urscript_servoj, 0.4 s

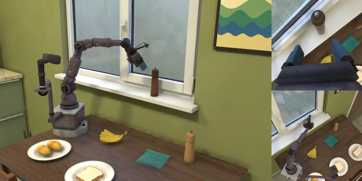R joints 9 15 0 73 26 65 -44, 490 -2 484, 49 33 -81, 50 -86 -5, 83. Camera 680 -1630 802, -13 95 -28, 99 14 2
servoj([0.1554, 0.2695, 0.0018, 1.2798, 0.4578, 1.1396, -0.7652])
rq_move(30)

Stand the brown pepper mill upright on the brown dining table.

servoj([0.2307, 0.3701, 0.0563, 1.2076, 0.6199, 1.0672, -0.9963])
